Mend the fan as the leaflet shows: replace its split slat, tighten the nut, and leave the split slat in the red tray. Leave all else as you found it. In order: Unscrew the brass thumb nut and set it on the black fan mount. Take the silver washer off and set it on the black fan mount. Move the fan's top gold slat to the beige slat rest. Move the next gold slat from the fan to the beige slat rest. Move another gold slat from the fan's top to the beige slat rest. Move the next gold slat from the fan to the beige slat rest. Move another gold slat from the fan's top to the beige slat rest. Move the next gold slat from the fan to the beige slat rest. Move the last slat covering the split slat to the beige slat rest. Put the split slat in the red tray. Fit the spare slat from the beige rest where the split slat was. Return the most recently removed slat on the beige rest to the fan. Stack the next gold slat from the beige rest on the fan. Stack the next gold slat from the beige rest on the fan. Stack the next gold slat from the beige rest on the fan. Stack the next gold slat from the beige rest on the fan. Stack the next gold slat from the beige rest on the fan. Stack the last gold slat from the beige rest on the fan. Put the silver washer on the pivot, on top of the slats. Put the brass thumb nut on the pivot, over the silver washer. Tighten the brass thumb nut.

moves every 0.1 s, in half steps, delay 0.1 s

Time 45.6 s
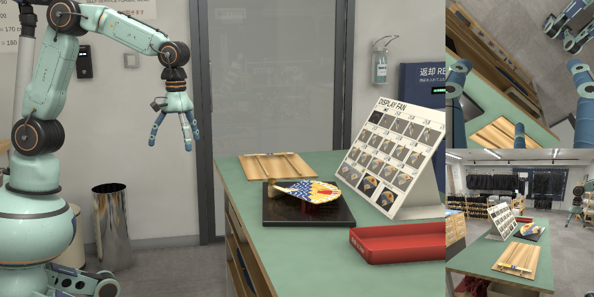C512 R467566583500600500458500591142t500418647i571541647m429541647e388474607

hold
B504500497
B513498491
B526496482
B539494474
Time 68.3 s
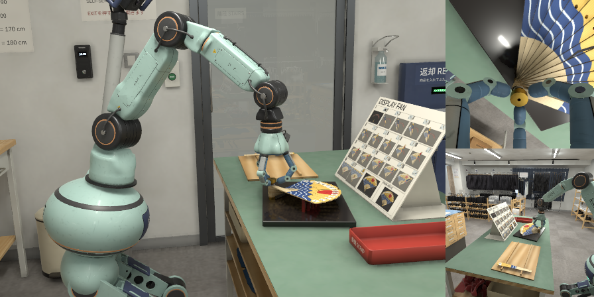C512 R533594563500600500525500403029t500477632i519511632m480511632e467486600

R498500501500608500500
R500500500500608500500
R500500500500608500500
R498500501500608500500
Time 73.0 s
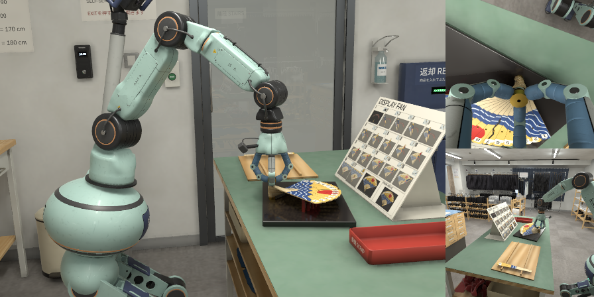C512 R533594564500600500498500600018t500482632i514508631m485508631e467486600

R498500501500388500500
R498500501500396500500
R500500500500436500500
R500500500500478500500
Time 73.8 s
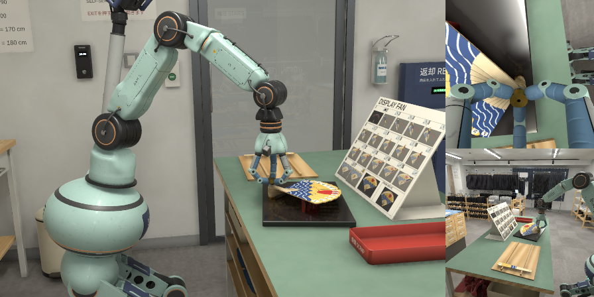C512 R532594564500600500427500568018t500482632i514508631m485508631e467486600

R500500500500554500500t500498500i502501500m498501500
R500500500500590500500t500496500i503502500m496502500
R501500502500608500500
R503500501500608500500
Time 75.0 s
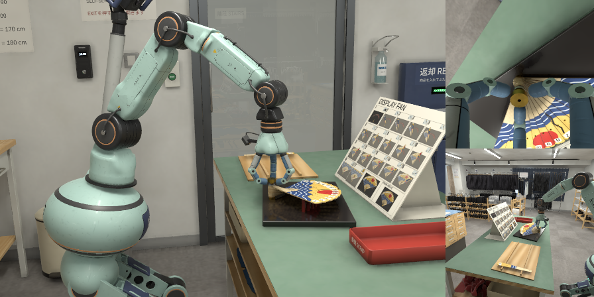C512 R533594564500600500597500525029t500477632i519511632m480511632e467486600

R499500498502610499500
R499500498500612500500
R500500500500608500500
R500500500500608500500
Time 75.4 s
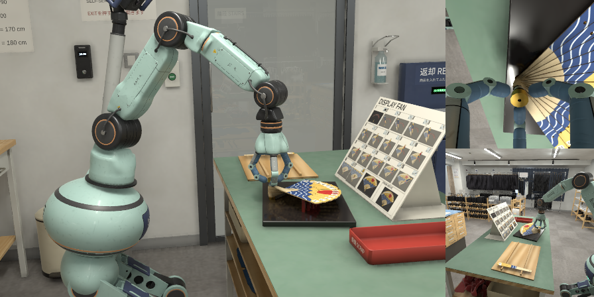C512 R533594564500600500578500437029t500477632i519511632m480511632e467486600

R499500498500610500500
R499500498502608499500
R498500501502610499500
R498500501500610500500
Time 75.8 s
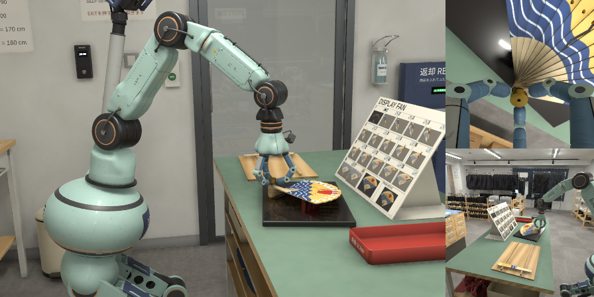C512 R533594563500600500516500401029t500477632i519511632m480511632e467486600

R500500500500610500500
R500500500500610500500
R498500501500610500500
R498500501500610500500
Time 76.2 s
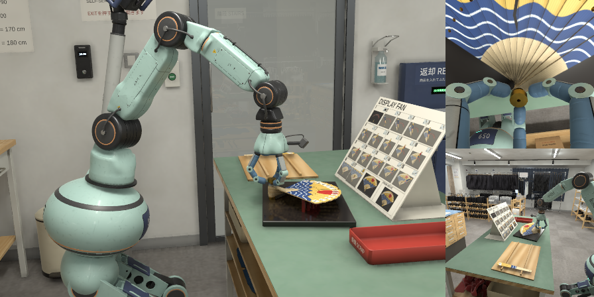C512 R532594563500600500437500422029t500477632i519511632m480511632e467486600

R498500501500608500500
R501500502500610500500
R501500502500608500500
R501500502500600500500
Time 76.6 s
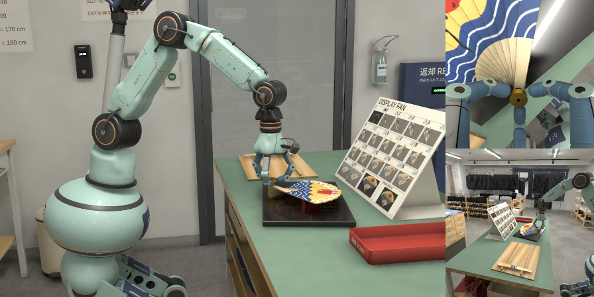C512 R532594564500600500400500493029t500477632i519511632m480511632e467486600

R500500500500562500500
R500500500500524500500
hold
hold
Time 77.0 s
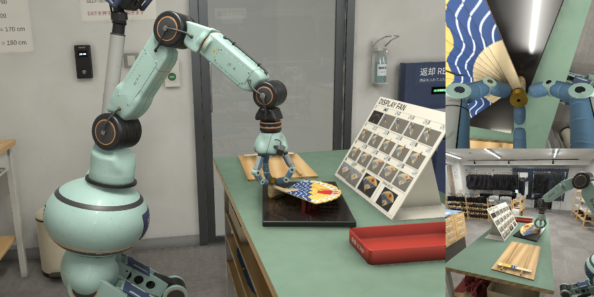C512 R532594564500600500405500532029t500477632i519511632m480511632e467486600

Rt500505500i496498500m504498500
hold
Ri496498500m504498500
Rt500499500i499500499m501500499
Rt500501499i497498498m503498498
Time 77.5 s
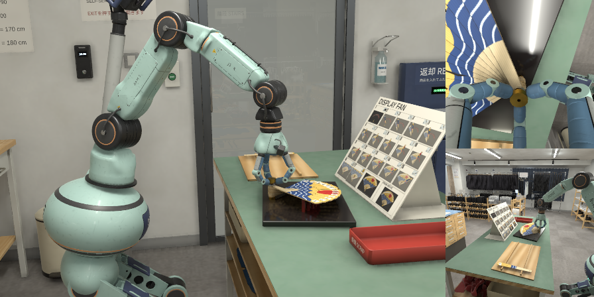C512 R532594564500600500405500531022t500481632i516509633m484509633e467486600

Rt500504497i495497496m505497496
R500500500500492500500t500505497i494496496m506496496
R500500500500454500500t500506497i493496496m507496496
R500500500500412500500t500504499i495497498m505497498
R499500498500392500500
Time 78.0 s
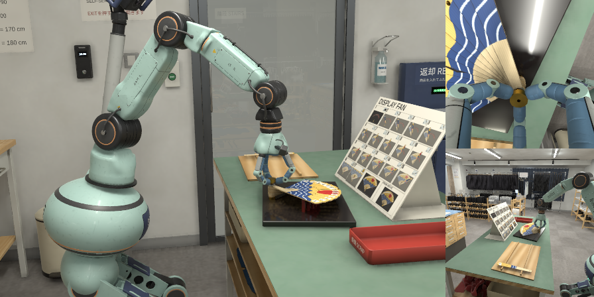C512 R532594564500600500401500517019t500481631i514509631m485508631e467486600

R499500498500390500500t500505498i494496497m506497497
R500500500500388500500t500506497i494496496m507496496
R500500500500388500500i493495496
R500500500500388500500
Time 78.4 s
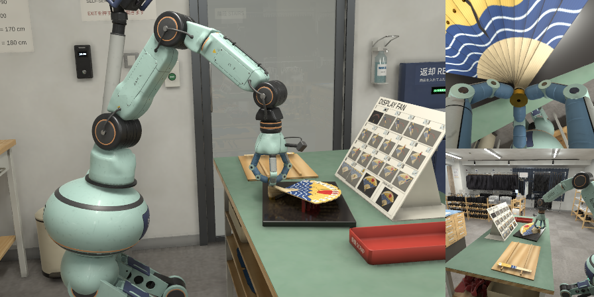C512 R532594563500600500420500440019t500481632i514509632m485508631e467486600

R500500500500390500500
R500500500500390500500
R500500500499390498500
R500500500499388498500
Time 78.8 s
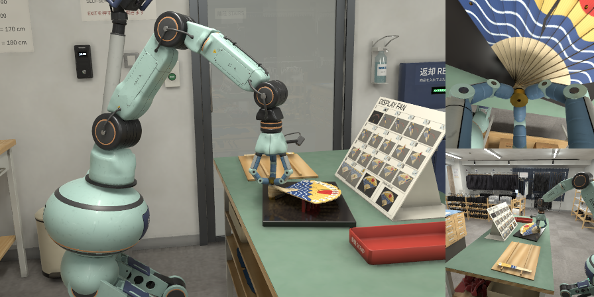C512 R533594563500600500502500400018t500482632i514508632m486508631e467486600

R500500500498388501500
R500500500498390501500
R501500502500390500500
R501500502500388500500
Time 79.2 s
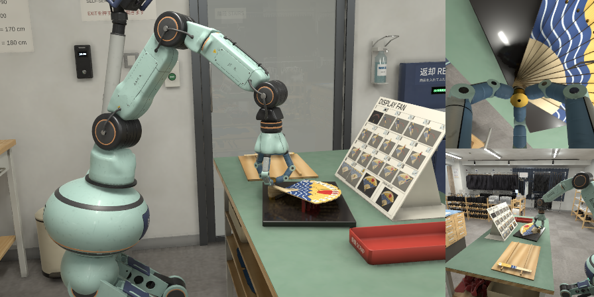C512 R533594563500600500569500427018t500482632i514508632m486508631e467486600

R500500500500390500500
R500500500500390500500
R500500500498388501500
R499500503498388501500
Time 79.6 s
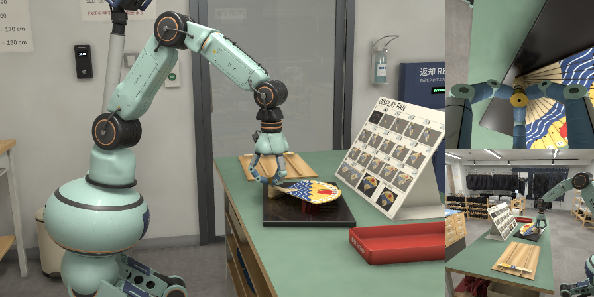C512 R533594564500600500599500513018t500482632i514509632m485508632e467486600

R499500503500390500500
R498502501500390500500
R498502501500390500500
R498500501498390501500
